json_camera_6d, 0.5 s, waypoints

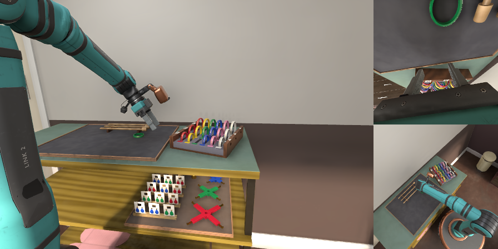R -141 3 907, 56 81 19, 6 -27 96, 60. Camera 314, -3 -96 -27
{"arm": {"position": [-0.141, 0.003, 0.907], "rotation": [-0.825, 0.530, 0.196, 0.057, -0.267, 0.962], "gripper": 0.060}}

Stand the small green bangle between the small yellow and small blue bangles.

{"arm": {"position": [-0.233, 0.012, 0.957], "rotation": [-0.584, 0.806, 0.097, -0.199, -0.259, 0.945], "gripper": 0.060}}
